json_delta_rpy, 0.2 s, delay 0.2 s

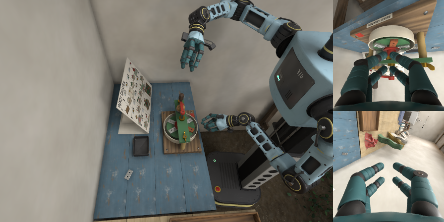R 499 -22 529, 15 92 -37, -30 40 87, 17, tips 19 -17 131, 19 17 131, -19 17 131, -19 -17 131. L 362 -34 126, 75 -25 -61, 31 95 0, 3, tips 19 10 131, 19 -10 131, -19 -10 131, -19 10 131. Base. Camera 561 535 959, 2 -61 -79, -100 -6 2

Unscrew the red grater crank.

{"right": {"position": {"x": 25.5, "y": -14.5, "z": -52.7}, "rotation": {"roll": 1.4, "pitch": 7.3, "yaw": -14.9}, "grip": 0.15}}
